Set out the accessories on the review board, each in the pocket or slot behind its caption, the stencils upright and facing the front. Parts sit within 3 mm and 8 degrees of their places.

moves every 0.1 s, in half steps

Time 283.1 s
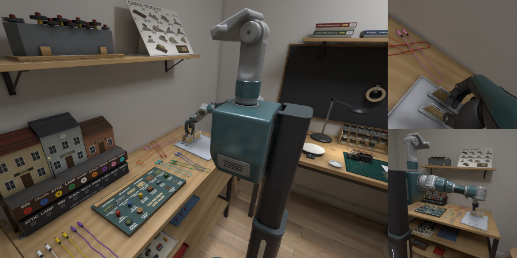C524 R497645564500600500423500564013t515533625i524561626m506561625r490540566l479539560e587569513

hold
hold
hold
R501508497502502499500
R501516497
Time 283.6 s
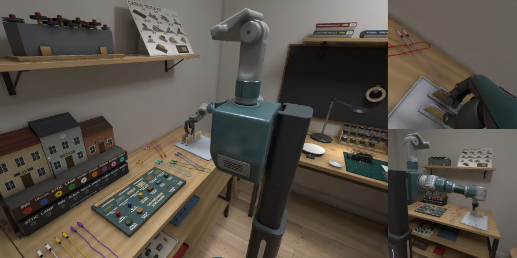C524 R497645564500600500423500564013t515533625i524561626m506561625r490540566l479539560e587569513

R500528496
R501530497e488506502
R503526497
R501514497
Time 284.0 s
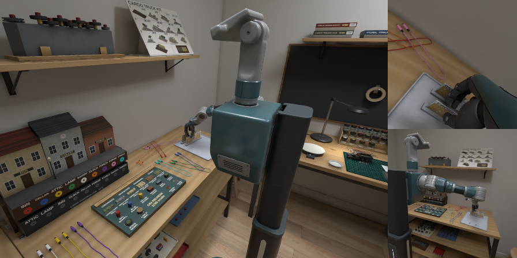C524 R497651564501600501424500564013t515533625i524561626m506561625r490540566l479539560e585570513

R500508496
R500502496
hold
Rt500504500i500497500m500497500
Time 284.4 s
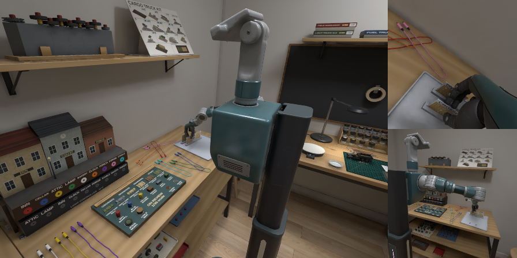C524 R497652564501600501424500564013t515533625i524561626m506561625r490540566l479539560e585570513

Rt500506500i500494500m500495500
Rm500495500
Rt500505500i500494500m500494500
Rt500505500i500494500m500494500
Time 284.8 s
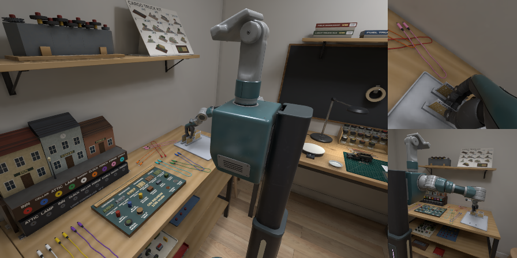C524 R497652564501600501424500565001t515539625i524554626m506555626r490540566l479539560e585570513

Ri499496500m500497500
Rt500505498i499497498m500498498r500500499l500500499
Rt501507497r500500497l501500497
Rt501509497i499496498m499496498
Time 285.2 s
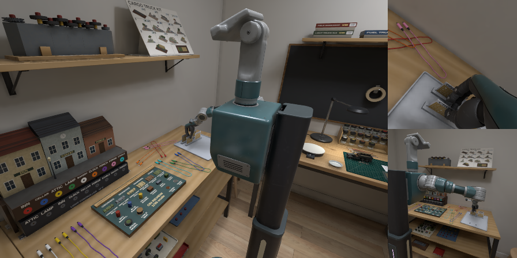C524 R497652564501600501424500565000t515541624i524553625m507554625r490540564l479539558e585570513

Ri499495499r500500497
Ri499494499r500500497l500500498
Rl500500498
hold
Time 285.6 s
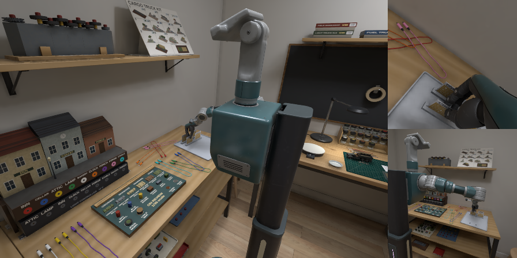C524 R497652564500600501424500565000t515540625i525552626m506553625r490540561l479539555e585570513

Rr500501498l500501498
R501494497
R501488497
R501478497r499501498l500501499
R500470496
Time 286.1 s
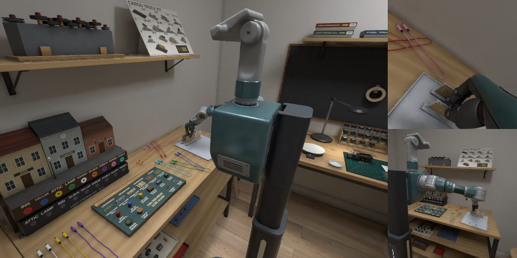C524 R497649564500600501424500564000t515540625i525552626m506553625r490541559l478541553e585570513

R500468496
R501476497
R499486498
hold
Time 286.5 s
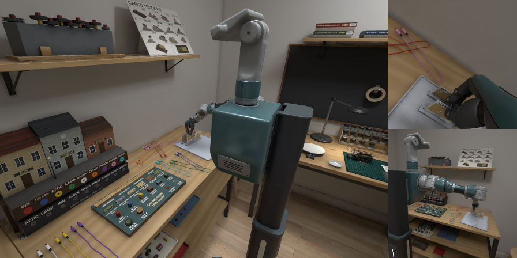C524 R497645564500600501424500565000t515540625i524552626m506553625r490542558l478541553e587568513

hold
R500498496
hold
R500496496
R500488494
R496480489
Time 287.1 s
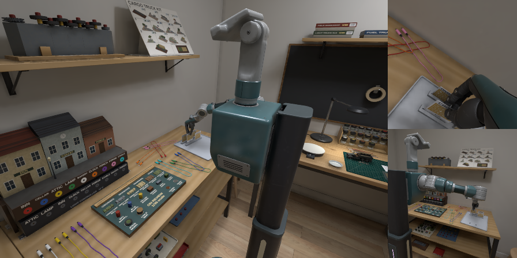C524 R497645564501600500424500565000t515540625i524552626m506553625r490542558l478541553e587568513

R484476468
R468480443
R451486418503498501500
R441492404
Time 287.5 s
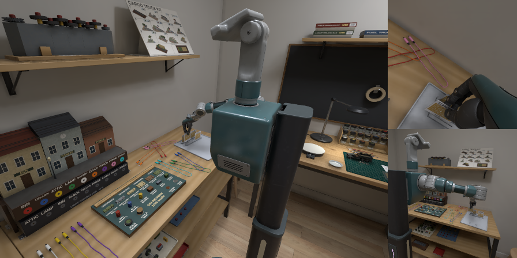C524 R491641554500600501423499564000t515540625i524552626m506553625r490542558l478541553e587568513

R438496395502498499500
R438496395e458516507
R438496395500498500500e453516507
R436494396e449518506
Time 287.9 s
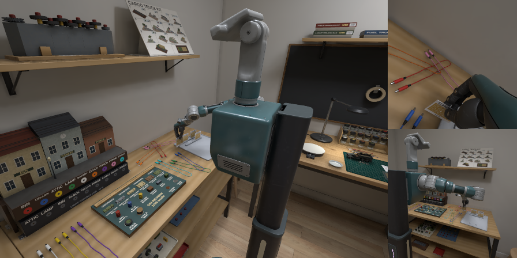C524 R478640534500600502423499564000t515540625i524552626m506553625r490542558l478541553e579571514

R437496393502498499500e442522504
R438494395503498501500
R438496395503496501500
R438496395
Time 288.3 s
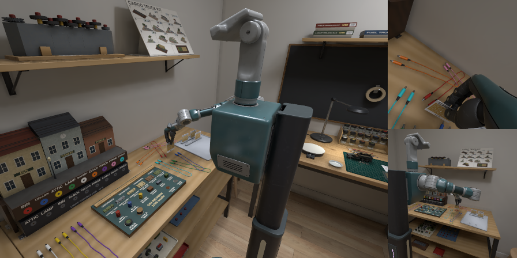C524 R465639514499600504422497562000t515540625i524552626m506553625r490542558l478541553e566576515

R437496393
R436494396502498499500e409526485
R436496396e407524479
R438496395e405522473
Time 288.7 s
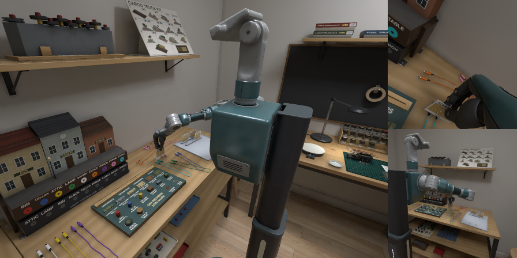C524 R452638493499600504421497561000t515540625i524552626m506553625r490542558l478541553e548582512

R438496395500498500500e404524465
R438494395503498501500e404520459
R438494395503498501500e405518452
R438496395e405514445
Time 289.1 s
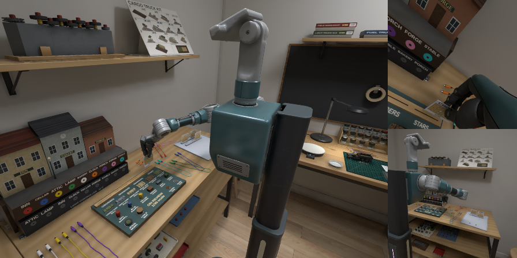C524 R439638472499600505420496560000t515540625i524552626m506553625r490542558l478541553e529586504

R438496397502498499500
R438496397
R438494395503498501500
R438496395501498502500e420504421
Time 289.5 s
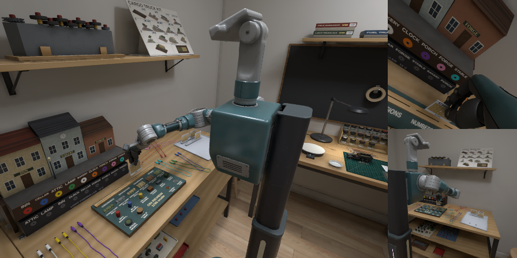C524 R427637452500600506420496560000t515540625i524552626m506553625r490542558l478541553e510589490

R438496395501496502500e422498416
R438496397e426494410
R438496397503498501500
R440494401503498501500t500509497i498495498m500497499
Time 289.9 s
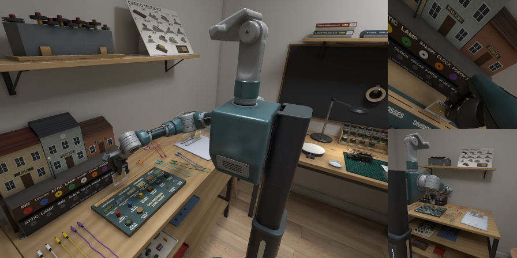C524 R414636431499600506419496558000t515540625i524552626m506553625r490542558l478541553e496588473

R447496409
R454500423
R469512445
R481524466e487500458
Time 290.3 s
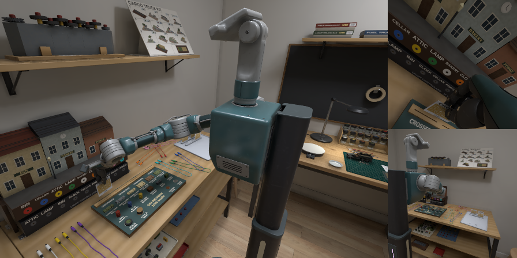C524 R404637416500600507418496558000t514540625i524552626m506553626r490542558l478541553e488588456

R493526486
R498520494
hold
hold
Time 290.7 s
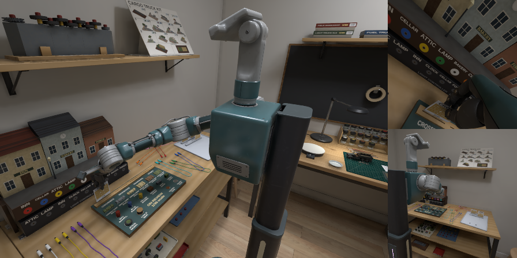C524 R403641414499600507418495558000t514540625i524552626m506553626r490542558l478541553e487588453

hold
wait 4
R504502500
R505502502
hold
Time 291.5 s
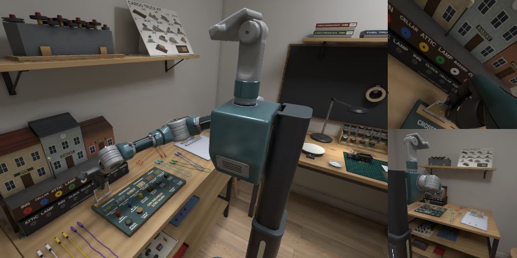C524 R403642414499600507418495558000t514540625i524552626m506553626r490542558l478541553e487589453

hold
hold
R501504497504502499500t502508497m500495498
R501508497506504500500
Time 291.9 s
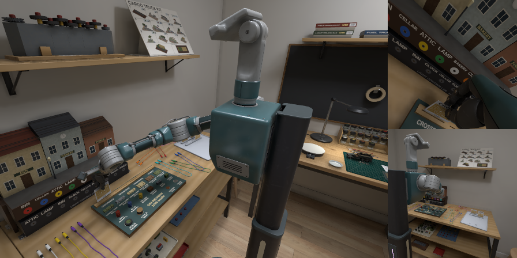C524 R404642414500600508419495558000t515540624i524552626m506553626r490542558l478541553e487589453

R500512496506506500500
R501510497506506500500
R501508497
R502508499
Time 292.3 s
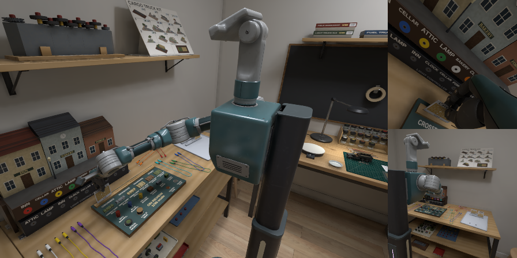C524 R403644414500599512421493560000t515540624i524551626m506553626r490542558l478541553e486589450

R501506497
R499504498
R501504497
R501504497
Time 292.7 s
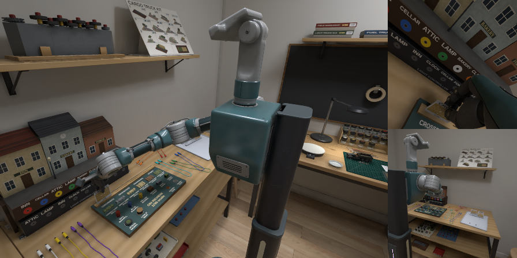C524 R403646414500599512421493560000t515540624i524551626m506553626r490542558l478541553e487590449

R502504499
R502504499
hold
hold
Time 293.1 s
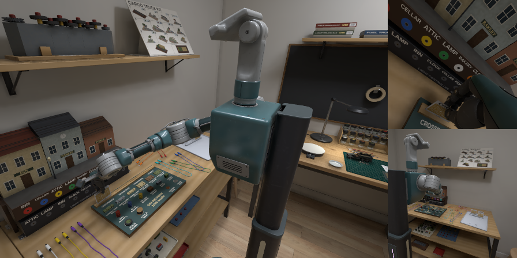C524 R403646414500599512421493560000t515540624i524551626m506553626r490542558l478541553e487590448

hold
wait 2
R503502501497500503500
R506504504493500505500
R507506506491500505500
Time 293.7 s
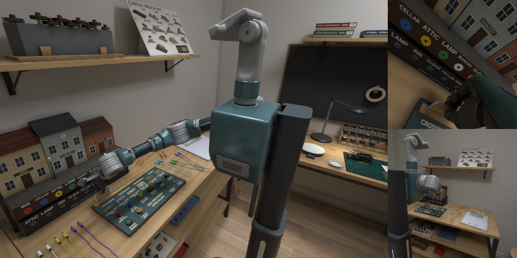C524 R403647414498600509421493561000t515540624i524551626m506553626r490542558l478541553e487591450

R505504507493500505500
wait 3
Rt501504499i500498499m500498499
Rt501500500i500500501m500499500
Rt500499500i500501500m500501500
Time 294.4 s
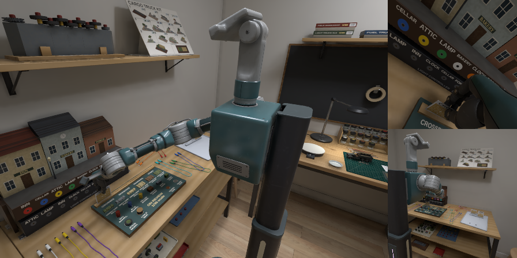C524 R404647415496600507421493561000t515539625i524552626m506553626r490542558l478541553e489592452

Rt500498500i500502500m500502500
Rt500498500i500502500m500503500
Rt500497500i500503500m500503500
Rt500495500i500507500m500506500r500500502l500499502
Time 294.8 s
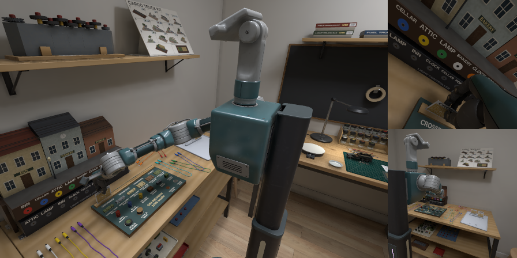C524 R404647415497600507421493561004t515536625i524554626m506556626r490542558l478541553e488592452

Rt500497500r500499504l501498503
Rl500499502
Rr500500504l500500502
Rr500501503l500500502
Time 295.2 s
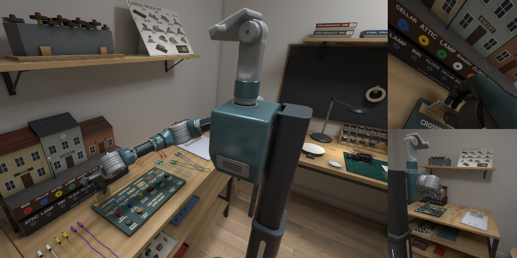C524 R404647415497600507421493561012t515534625i524560626m506561626r490541563l478540556e488592452

Rr500500502
Rr500500502l501500502
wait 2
R502490499r500499501l500500501
R505478502
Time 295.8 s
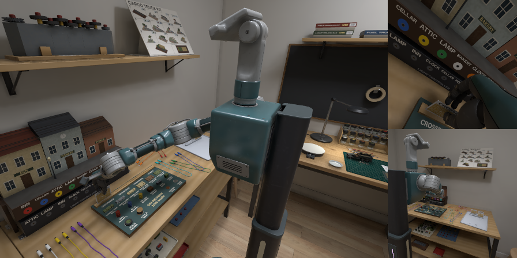C524 R404647415497600507421493561012t515534625i524560626m506561626r490541565l478540559e488592452

R513460517l500499501
R521452535t500499500i500501500
R534456562e520484576
R546468583l501500500e532486593
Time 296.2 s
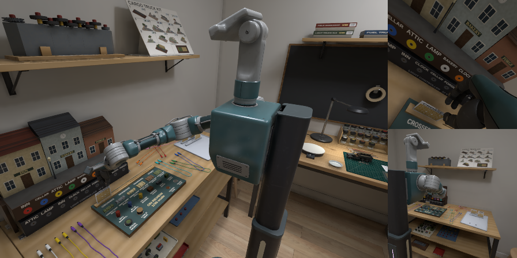C524 R407639421496600507421493561013t515533625i524561626m506561626r490540566l478539560e490589461

R554480600497502499500e548494602
R556490601e557500596
R557498603e564500592
R556500601499500498500e568498586
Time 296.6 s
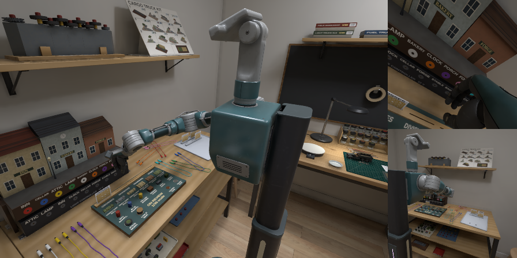C524 R418636442496600506421493562013t515533625i524561626m506561626r490540566l479539559e502589481

R556500599e572496580
R556502599e576494574
R556502599499502498500e579490569
R556502601e581486564
